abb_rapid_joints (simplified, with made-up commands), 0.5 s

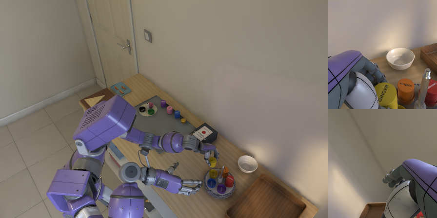R joints 110 52 -47 136 -126 97 -48, 469 -122 516, 60 63 -49, 74 -67 4, 96, tips 15 -12 123, 21 106 124, 4 106 125, -13 107 122. L joints 54 17 -20 96 1 -88 73, 622 195 153, 31 -28 -91, -67 -74 0, 36, tips 14 -17 125, 24 -67 125, 6 -68 126, -10 -43 56. Torso joints 476. Base. Camera 444 -614 1324, -8 72 -69, 100 9 -2
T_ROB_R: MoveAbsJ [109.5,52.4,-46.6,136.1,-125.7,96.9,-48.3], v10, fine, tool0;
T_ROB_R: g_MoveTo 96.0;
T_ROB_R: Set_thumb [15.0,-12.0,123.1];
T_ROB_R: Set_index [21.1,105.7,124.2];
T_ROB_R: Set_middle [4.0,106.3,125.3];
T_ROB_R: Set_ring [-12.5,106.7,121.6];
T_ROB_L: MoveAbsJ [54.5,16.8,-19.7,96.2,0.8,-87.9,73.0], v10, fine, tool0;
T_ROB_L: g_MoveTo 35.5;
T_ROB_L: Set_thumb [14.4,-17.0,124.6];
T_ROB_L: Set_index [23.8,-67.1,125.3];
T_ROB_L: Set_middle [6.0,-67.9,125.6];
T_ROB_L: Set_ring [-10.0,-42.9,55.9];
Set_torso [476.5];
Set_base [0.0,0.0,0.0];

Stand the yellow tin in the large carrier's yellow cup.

T_ROB_L: MoveAbsJ [53.1,17.5,-19.3,94.7,3.0,-83.3,71.0], v30, fine, tool0;
T_ROB_L: g_MoveTo 20.6;
T_ROB_L: Set_thumb [15.1,-32.1,122.6];
T_ROB_L: Set_index [22.8,-60.8,124.0];
T_ROB_L: Set_middle [5.8,-60.1,123.4];
T_ROB_L: Set_ring [-10.0,-43.2,55.9];
